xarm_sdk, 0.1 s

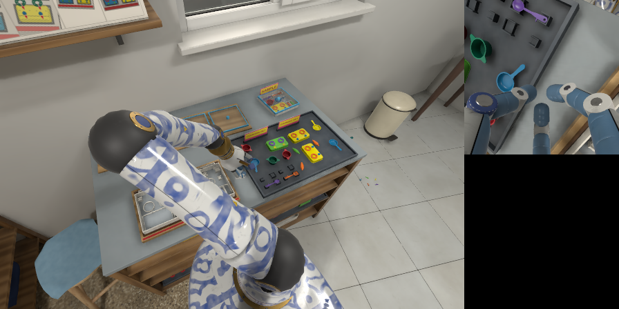R 408 -129 78, -5 -44 -90, 6 90 -44, 14, tips 0 -15 147, 13 7 147, -13 7 147. Base. Camera 7 118 782, 55 -27 -79, -44 -90 0
arm.set_servo_cartesian([407.5, -129.5, 77.8, -154.0, -1.2, 175.8])
arm.set_gripper_position(82)
arm.move_thumb(0.0, -14.7, 146.5)
arm.move_index(12.8, 7.4, 146.6)
arm.move_middle(-13.0, 7.5, 146.9)
base.move(0.0, 0.0, 0.0)

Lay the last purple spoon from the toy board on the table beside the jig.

arm.set_servo_cartesian([369.3, -173.7, 77.1, -153.6, -1.4, 174.4])
arm.set_gripper_position(83)
arm.move_thumb(0.0, -14.3, 146.1)
arm.move_index(13.0, 7.6, 146.7)
arm.move_middle(-13.2, 7.7, 147.0)
base.move(0.0, -0.1, 0.0)
